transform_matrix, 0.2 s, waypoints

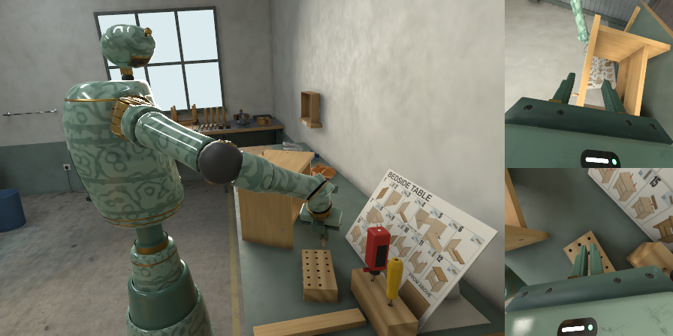R 517 -407 947, 31 28 -91, 67 -74 0, 6. L 397 87 1090, 18 -98 0, 0 0 -100, 50. Base. Camera 73 -1051 1443, 31 89 -32, 93 -35 -7
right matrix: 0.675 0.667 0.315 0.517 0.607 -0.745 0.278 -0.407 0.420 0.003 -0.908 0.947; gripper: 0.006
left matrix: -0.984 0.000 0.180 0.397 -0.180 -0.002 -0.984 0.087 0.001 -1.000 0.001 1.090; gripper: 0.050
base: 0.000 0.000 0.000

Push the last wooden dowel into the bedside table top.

right matrix: 0.571 0.792 0.217 0.492 0.713 -0.610 0.346 -0.381 0.406 -0.043 -0.913 0.993; gripper: 0.000
left matrix: -0.984 0.000 0.178 0.397 -0.178 0.000 -0.984 0.087 0.000 -1.000 0.000 1.090
